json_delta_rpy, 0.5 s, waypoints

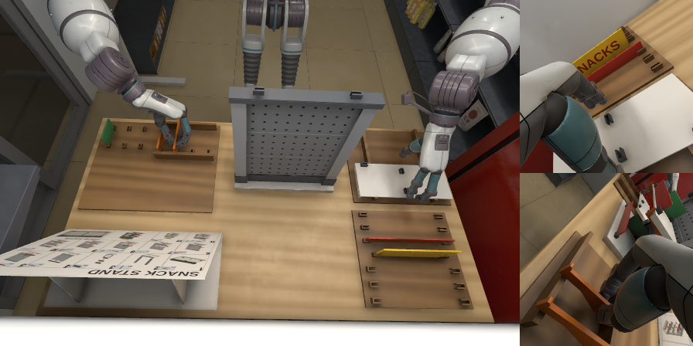R 594 -313 914, 34 4 -94, 0 100 4, 3, tips 21 45 154, 30 68 155, 5 69 155. L 700 382 933, 1 1 -100, -100 1 -1, 118, tips 21 13 152, 30 -123 156, 6 -129 154. Base. Camera 1081 -80 1639, -46 3 -89, -1 100 4

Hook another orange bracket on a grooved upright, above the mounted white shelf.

{"right": {"position": {"x": 0.4, "y": -0.4, "z": 13.7}, "grip": 0.00, "thumb": {"thumb_x": 2.0, "thumb_y": 19.3, "thumb_z": -7.2}, "index": {"index_x": -0.5, "index_y": -12.4, "index_z": -4.6}, "middle": {"middle_x": 0.9, "middle_y": -5.4, "middle_z": -2.9}}, "left": {"position": {"x": 0.2, "y": -0.2, "z": 0.0}, "grip": 1.00, "thumb": {"thumb_x": 0.1, "thumb_y": 0.0, "thumb_z": 0.0}, "index": {"index_x": 0.2, "index_y": -5.2, "index_z": -2.0}, "middle": {"middle_x": 0.1, "middle_y": -0.2, "middle_z": 0.0}}, "base": {"forward": 0.0, "left": 0.1, "turn_left": 0.0}}
